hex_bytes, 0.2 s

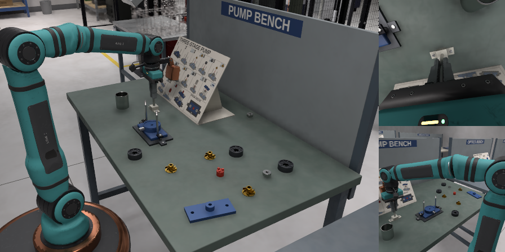R -159 622 1466, 0 100 0, -49 0 87, 9. Camera 694, 0 47 88, 100 0 0

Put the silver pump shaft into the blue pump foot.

8038017D6800800800FFE
